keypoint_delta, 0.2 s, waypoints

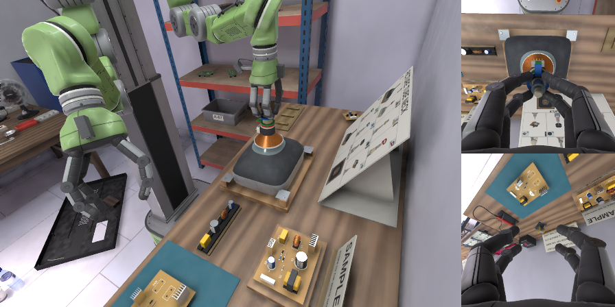R -219 268 272, 21 85 -49, 92 0 39, 60, tips 18 -38 147, 18 38 147, -18 38 147, -18 -38 147. L 64 321 619, 0 100 1, 53 -1 85, 13, tips 19 13 146, 18 -16 147, -18 -16 146, -18 16 147. Base. Camera 557, -8 59 80, 99 13 0

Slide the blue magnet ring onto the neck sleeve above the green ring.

R500500500504500502496500498t500500500i500500500m500500500r500500500 L500502500493501488507500511t499493498i500512495m500510496r500488495 B500500500
